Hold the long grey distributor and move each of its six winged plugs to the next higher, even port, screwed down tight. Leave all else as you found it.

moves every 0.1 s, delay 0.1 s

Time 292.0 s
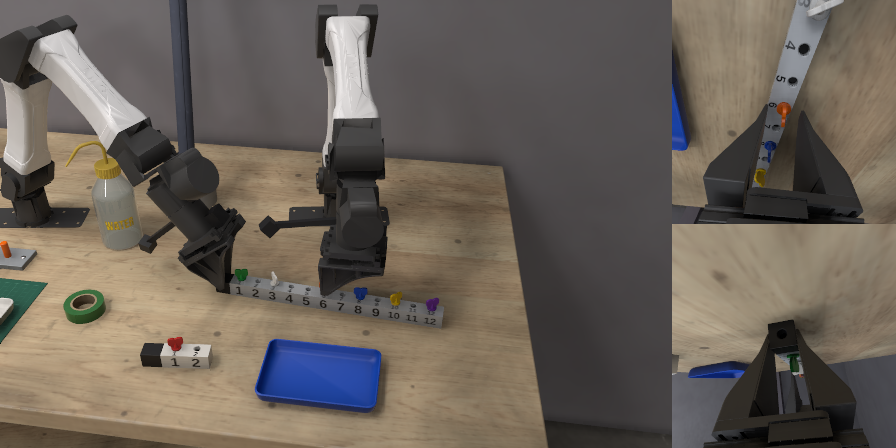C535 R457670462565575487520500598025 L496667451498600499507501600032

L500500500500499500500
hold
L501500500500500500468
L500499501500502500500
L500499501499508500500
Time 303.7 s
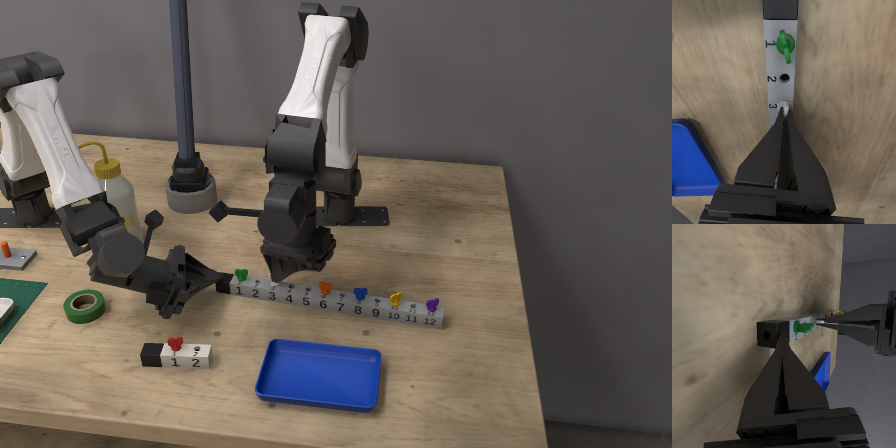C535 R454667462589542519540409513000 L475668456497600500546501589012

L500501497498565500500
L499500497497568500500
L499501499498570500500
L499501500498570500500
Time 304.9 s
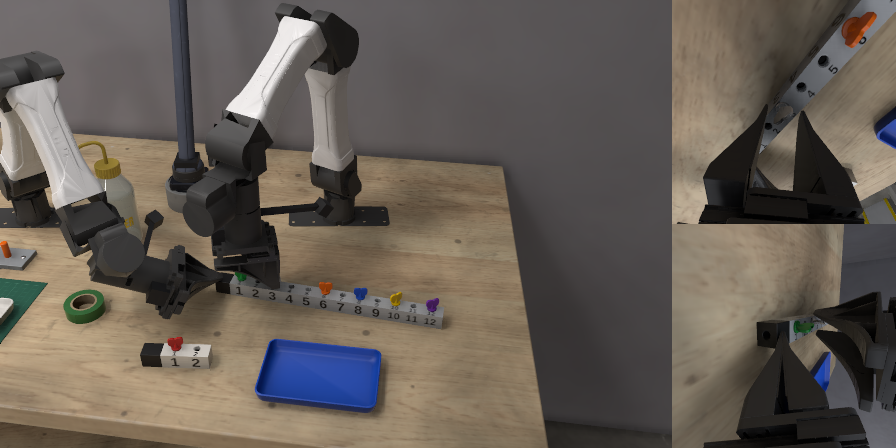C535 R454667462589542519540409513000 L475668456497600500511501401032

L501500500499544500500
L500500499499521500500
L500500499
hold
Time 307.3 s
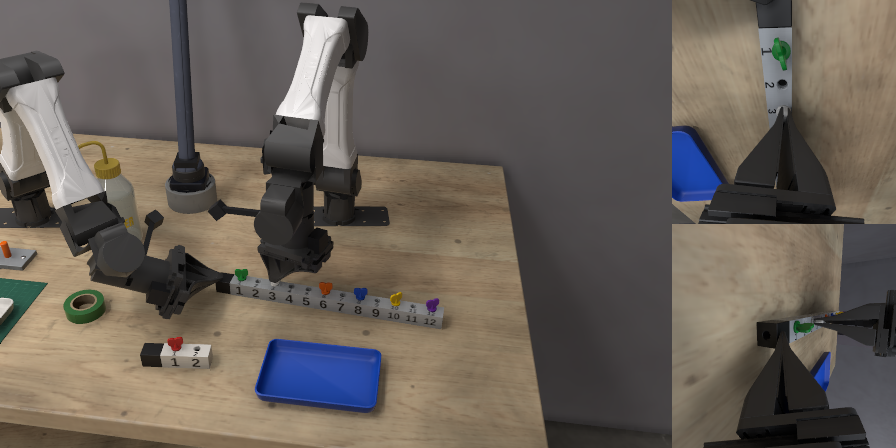C535 R454667462589542519540409513000 L474668456497600500539501592002

hold
L501501499499504500530
L501500499499525500500
L502500499498548499500
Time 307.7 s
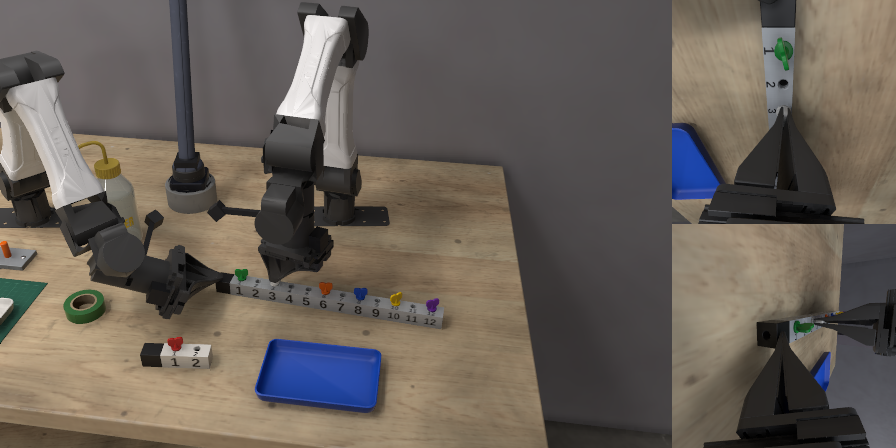C535 R454667462589542519540409513000 L474668456496600500542502591014

L502500498498564499500
L502500499498569499500
L501500500498570500500
L500501500498569500500
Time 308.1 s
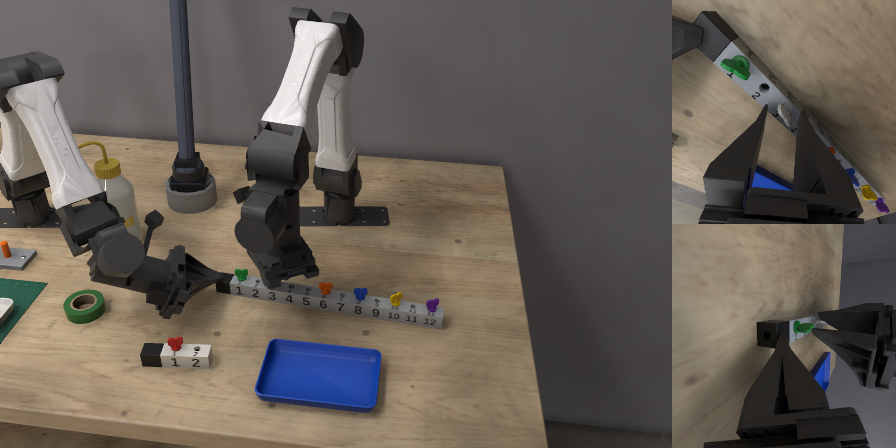C535 R454667462589542519540409513000 L475668456497600500598503522032

L500501500498569500500
L500501500498569500500
L499500501498568500500
L499500501498568499500
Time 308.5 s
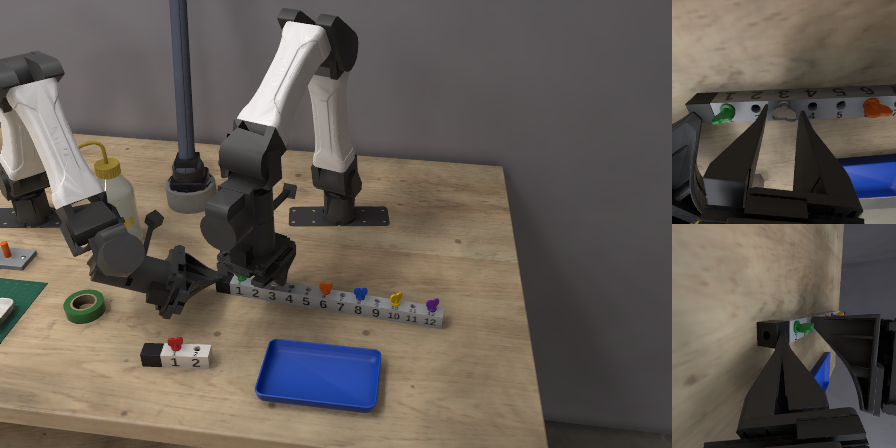C535 R454667462589542519540409513000 L475668456497600500578503438032

L499500501498569499500
L499501502499570500500
L500500501499569500500
L501500501498565500500
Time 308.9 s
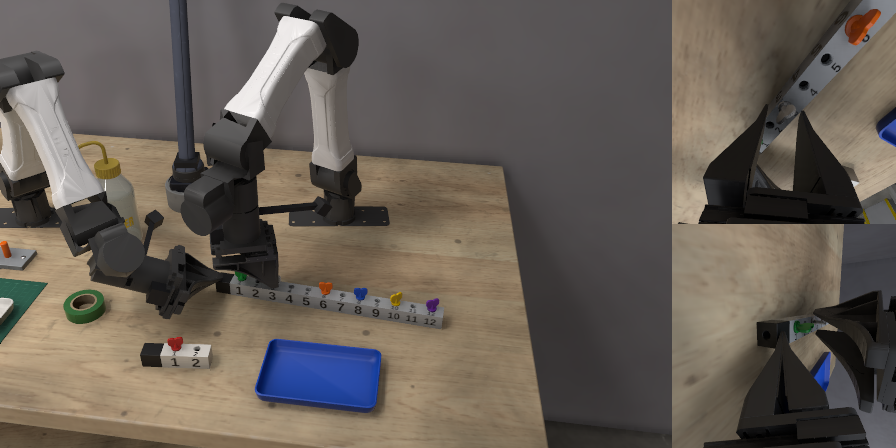C535 R454667462589542519540409513000 L474668457497600501511501401032

L500500500498544501500
L500500500499521501500
hold
L500500500500501500500
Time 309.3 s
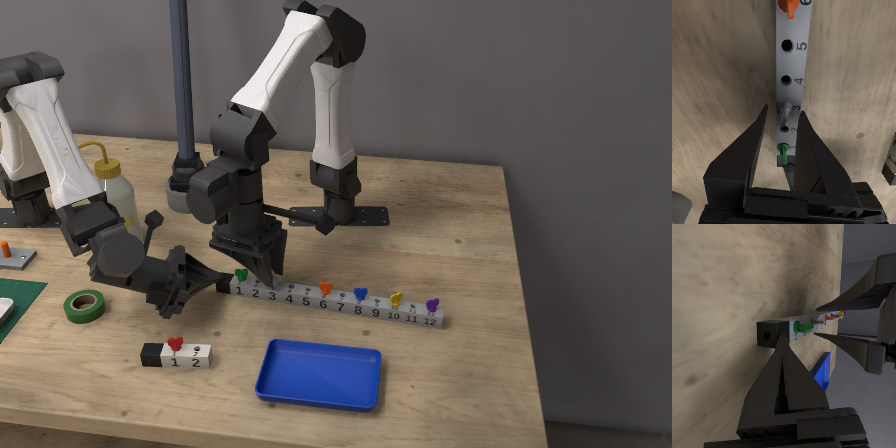C535 R454667462589542519540409513000 L475668457497600501462499408032

L500500500500500500468
L500500499500498500500
L500500499500492500500
L499501499501472500500
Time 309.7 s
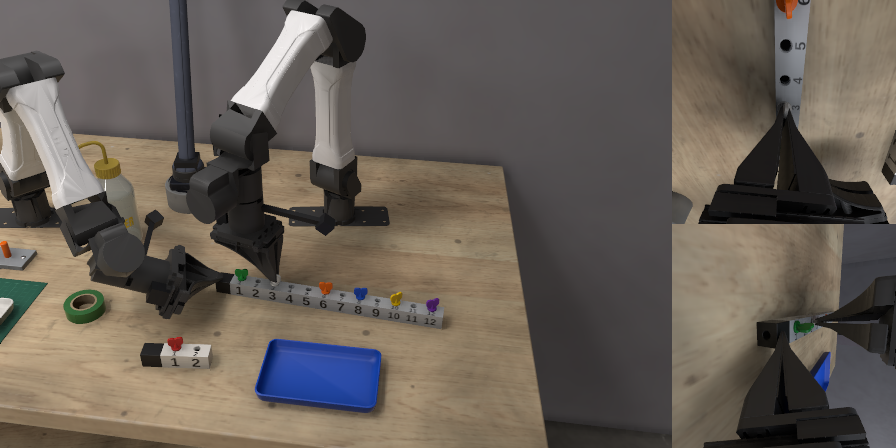C535 R454667462589542520540409513000 L475668456497600500465499406002

L498501499501451500500
L498501498502437500500
L498501498502432500500
L499500497501431500500
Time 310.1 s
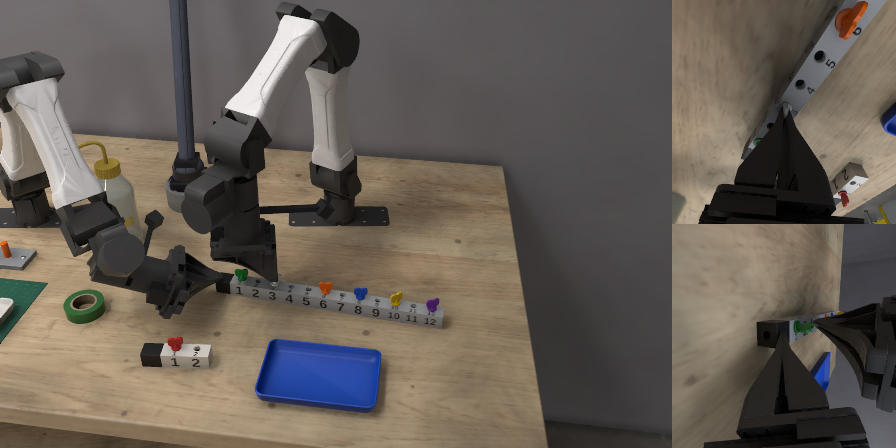C535 R454667462589542520540409513000 L475668456498600501535502406002

L499500497501431500500
L499501497501431500500
L500501497501432500500
L501500497501432501500
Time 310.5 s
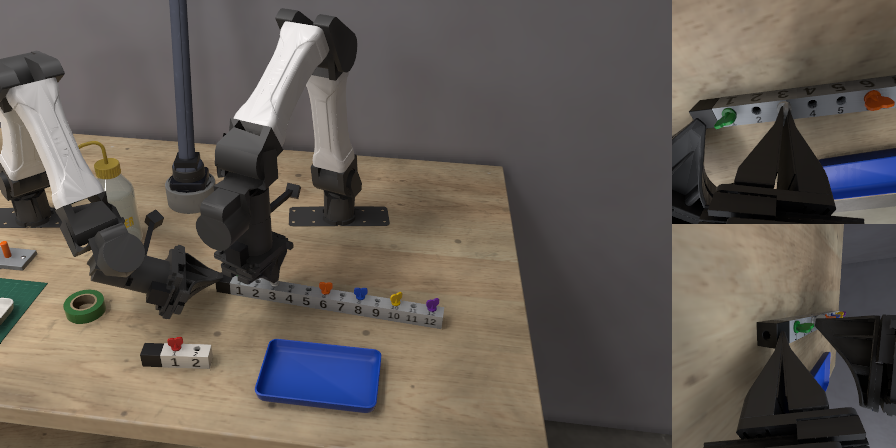C535 R454667462589542520540409513000 L475668456498600501595502468002

L501500497501431500500
L502501497501431500500
L502501497501431500500
L502501498501432499500
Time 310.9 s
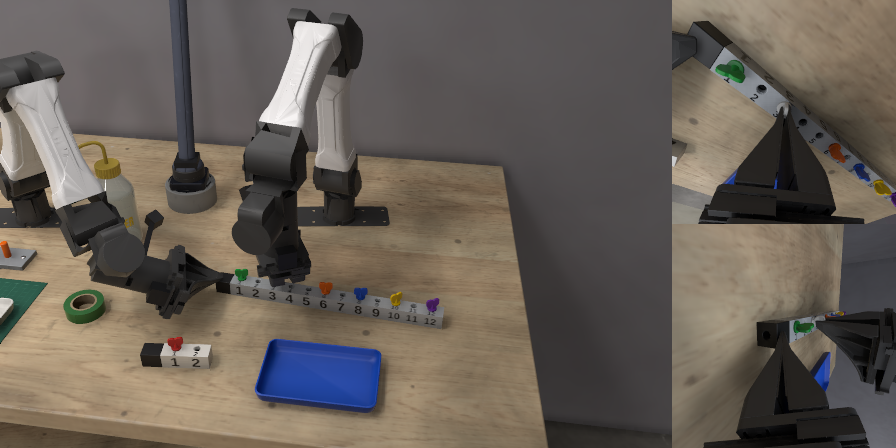C535 R454667462589542520540409513000 L475668456496600501584503554002

L501501498501436499500
L501501498500456499500
L501501498500479499500
hold
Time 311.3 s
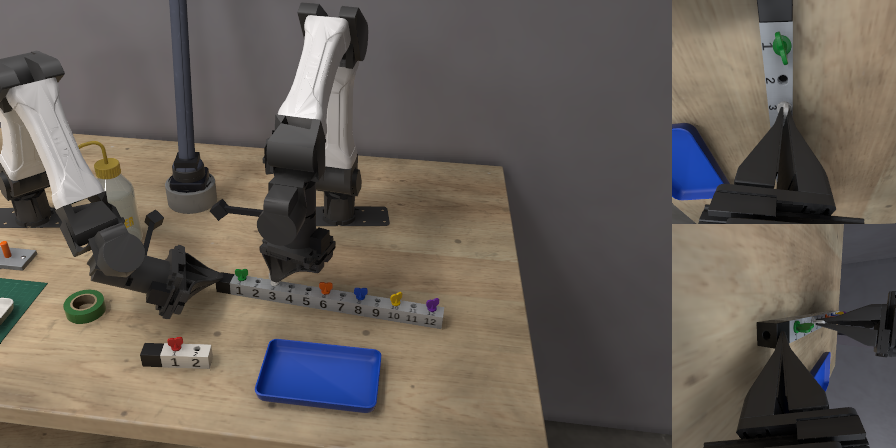C535 R454667462589542520540409513000 L475667456497600501539501592002

hold
L501501498498524500530
L501501497497549500500
L501501497497565499500
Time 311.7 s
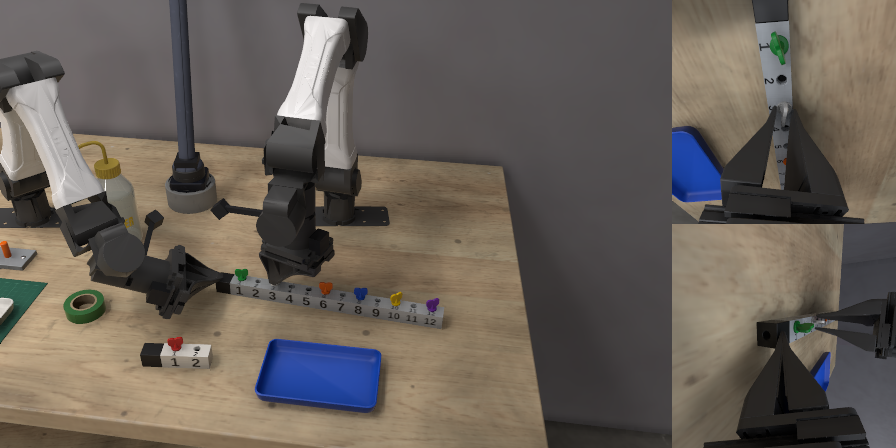C535 R454667462589542520540409513000 L475668456496600500562502578032

L499501498497569499500
L499501499498570500500
L499501500498570500500
L499501501498570500500
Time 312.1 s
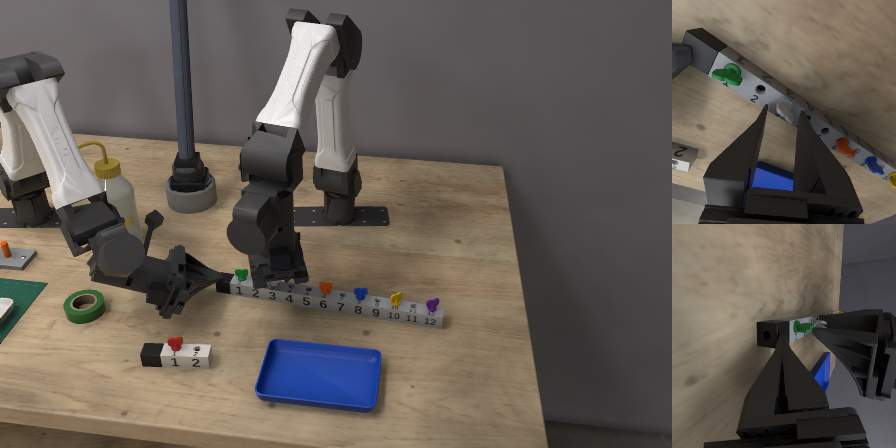C535 R454667462589542520540409513000 L475668455497600500600503500032

L499500502498569500500
L500500502498569499500
L500500501498569499500
L500500501499569500500
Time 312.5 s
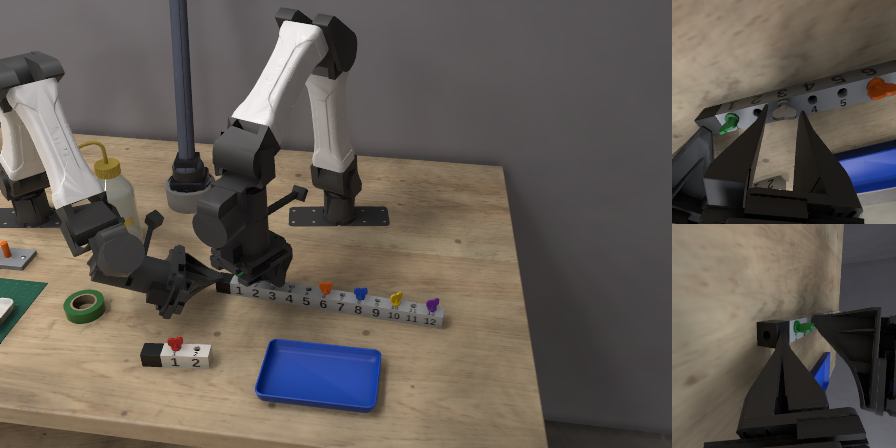C535 R454667462589542520540409513000 L475668456497600500571502429032

L499500501499570500500
L500500501498569500500
L502501501498565500500
L501501500499544500500
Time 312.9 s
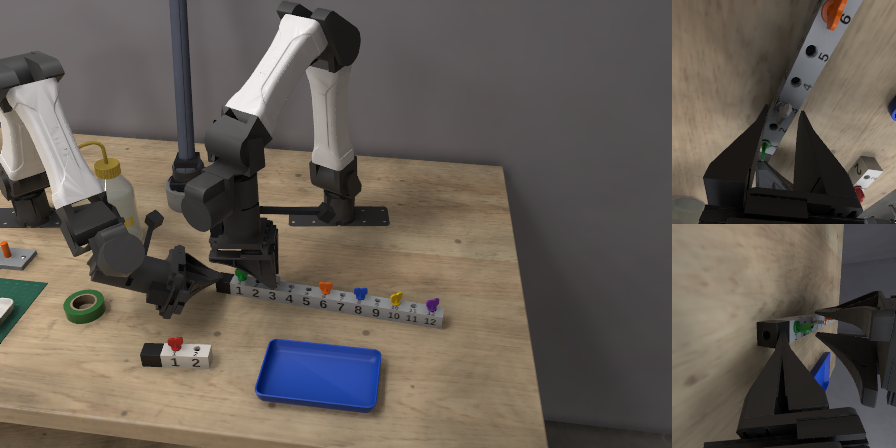C535 R454667462589542520540409513000 L475668456498600500479500402032

L500500499499521500500
L500500499
L500500500500501500500
L500500500500500500468
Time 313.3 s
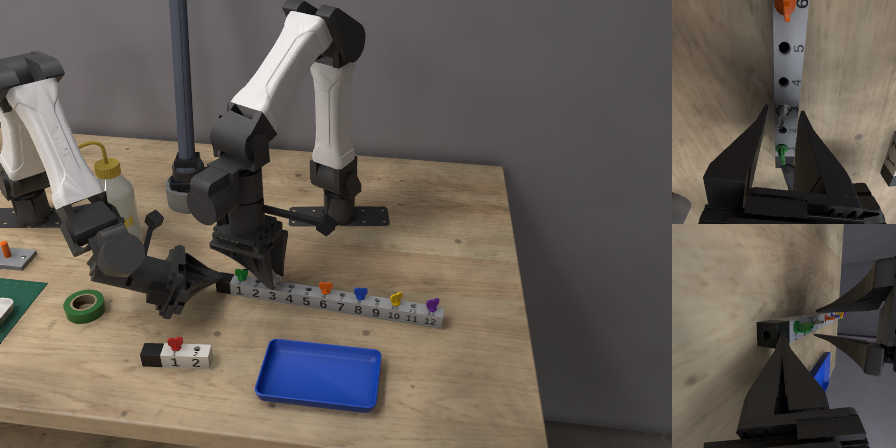C535 R454667462589542520540409513000 L475668456498600501462500408032

L500500500500499500500
L500500500500493500500
L499500499500473500500
L498500500501451500500
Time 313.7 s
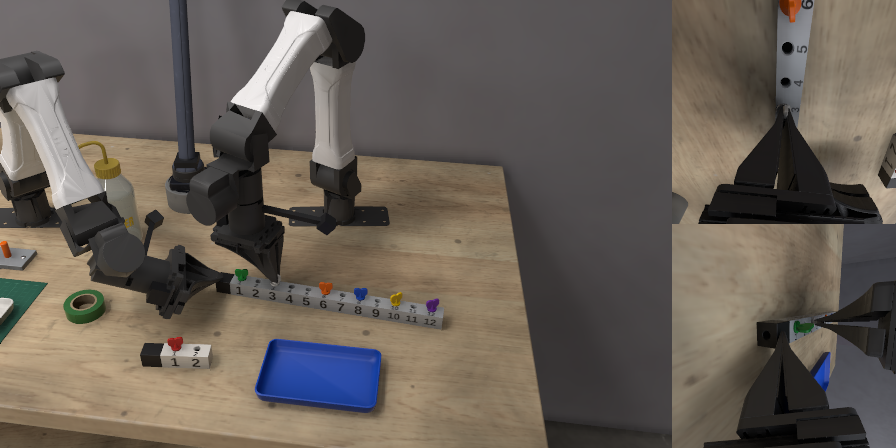C535 R454667462589542520540409513000 L475668456498600500474500404002

L498500500501436501500
L498500499501432501500
L498500499501432500500
L499500498502431500500
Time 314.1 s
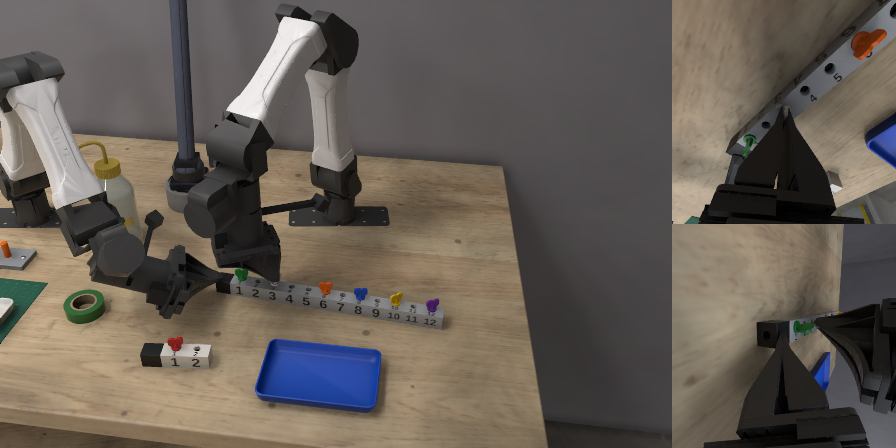C535 R454667462589542520540409513000 L475668456498600500554501416002

L499500498501431501500
L499500498501431501500
L500501497501431500500
L500501497502431500500
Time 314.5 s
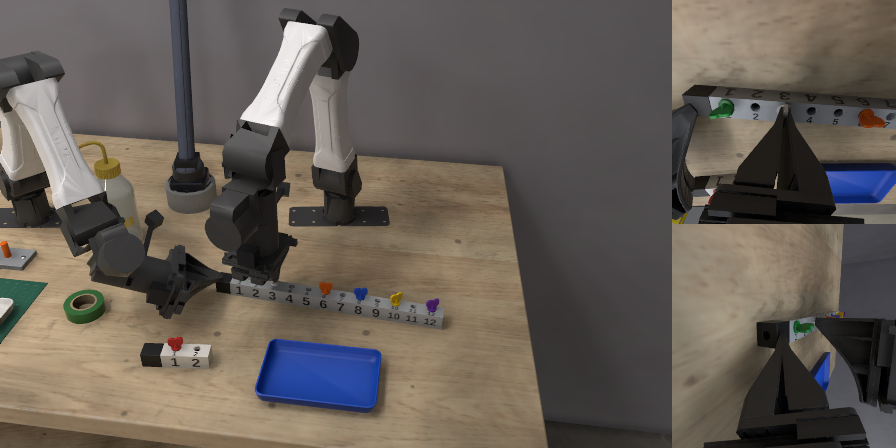C535 R454667462589542520540409513000 L475668456497600500599503490002

L500501498501432500500
L501501498501432500500
L500501499501431500500
L500501499501435499500
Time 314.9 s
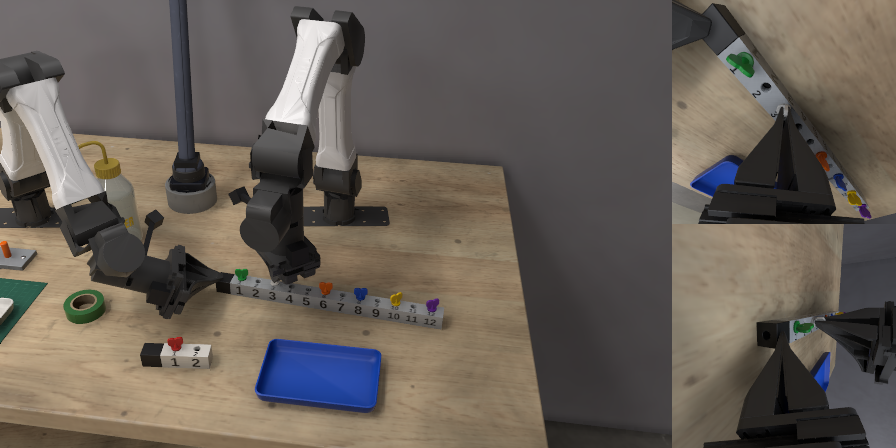C535 R454667462589542520540409513000 L475668456496600500571503571002

L500501499501456499500
hold
L501501500500494500500
hold
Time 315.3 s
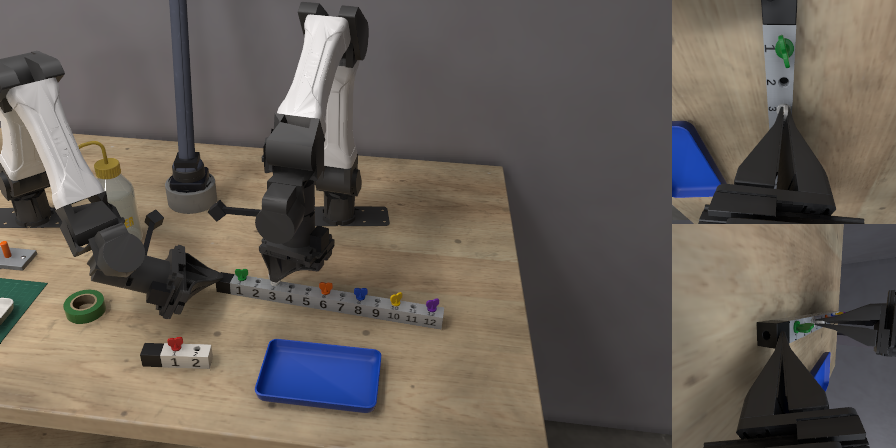C535 R454667462589542520540409513000 L475668456497600500539502592002

hold
L501501499499525499530
L501500498498550499500
L501500498498567499500
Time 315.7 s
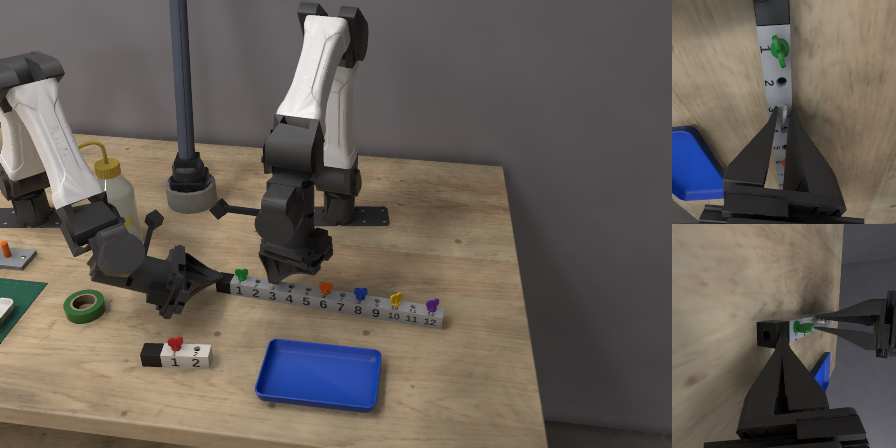C535 R454667462589542520540409513000 L475668456497600499563502578032

L501500500498569499500
L500501501499570500500
L499501500499570500500
L499501500498569500500
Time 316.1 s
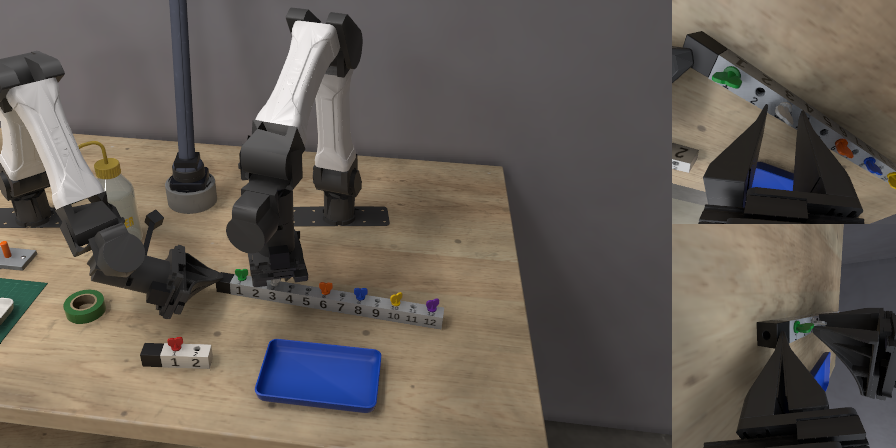C535 R454667462589542520540409513000 L475668456497600500600503500032

L499500500498569500500
L499500501498570500500
L499500501498570500500
L500500502498570500500
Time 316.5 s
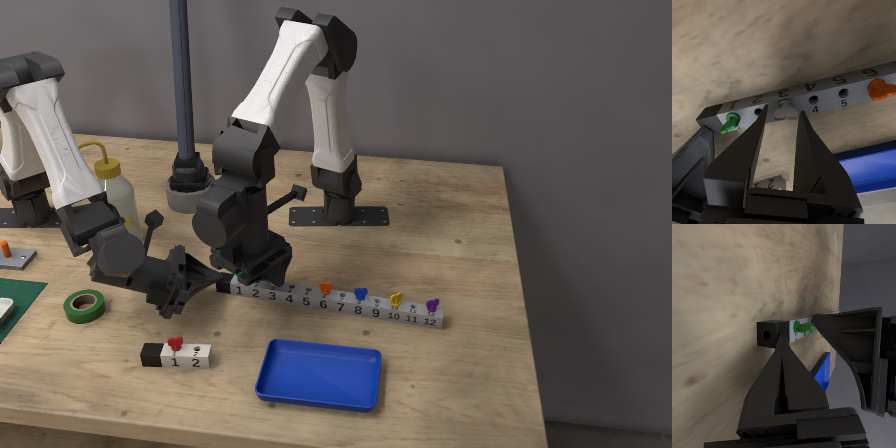C535 R454667462589542520540409513000 L474668456497600500562502421032

L500500502498569500500
L501500501498569500500
L501500500498565500500
L500500500499544500500
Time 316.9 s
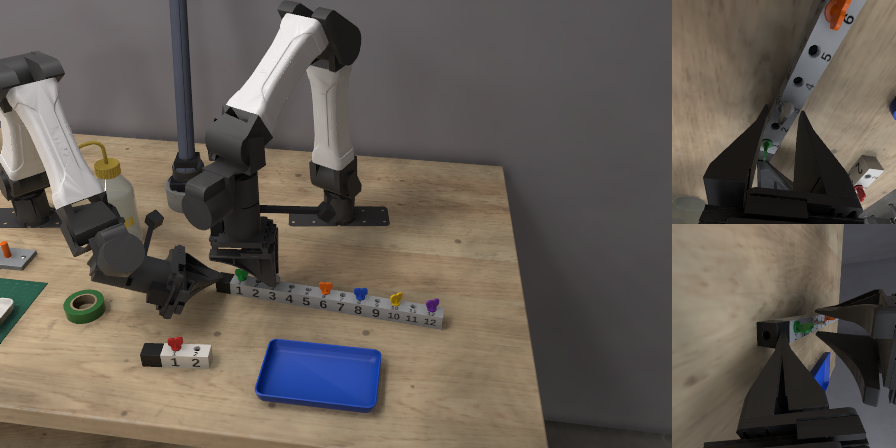C535 R454667462589542520540409513000 L475668457497600501479500402032

L500500500499521500500
hold
hold
L500500499500498500468
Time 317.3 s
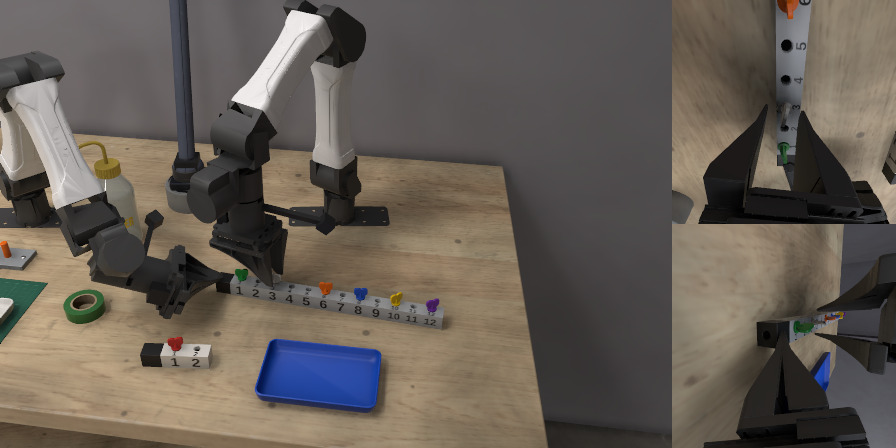C535 R454667462589542520540409513000 L475668457497600501461499408032

L500500499500493500500
L499500499501473500500
L498501499501451499500
L498501498501436499500
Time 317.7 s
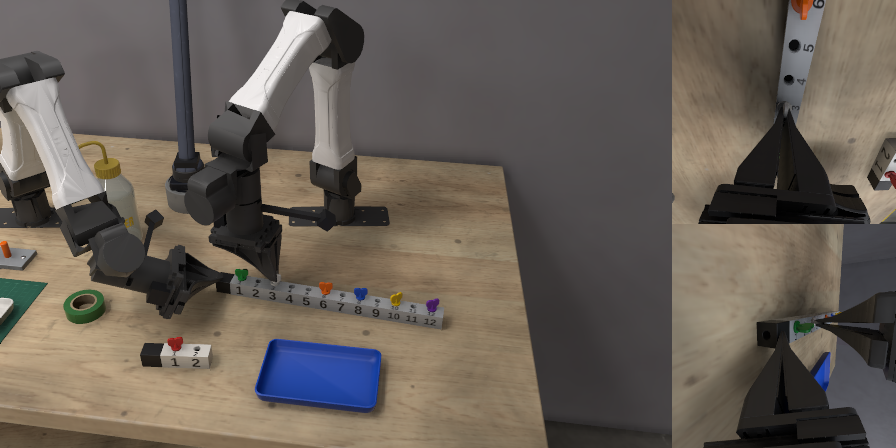C535 R454667462589542520540409513000 L475668456497600501491500400002

L498501498501432500500
L498501497501431501500
L499501497501432501500
L500501497501432501500
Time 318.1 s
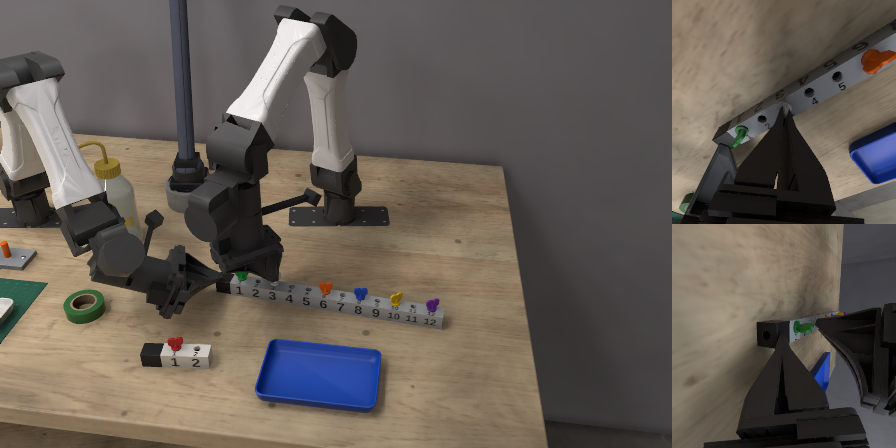C535 R454667462589542520540409513000 L474668456498600500564502423002

L501501497501431500500
L501501497502431500500
L501501498502431500500
L501501498501432500500
